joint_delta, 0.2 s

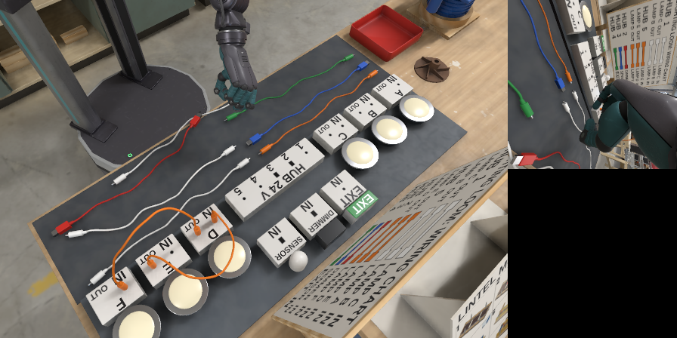R joints 12 81 58 -42 -53 9, 630 -242 119, -24 -56 -80, 95 -30 -8, 7, tips 18 29 104, 18 66 105, 6 36 86, -9 31 79, -18 33 70. Torso joints 685. Base. Camera 928 -684 769, -22 44 -87, 88 47 1

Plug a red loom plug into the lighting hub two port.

R543514486640527412501t500500500i500500500m500500500r500500499l500500500 B500500500
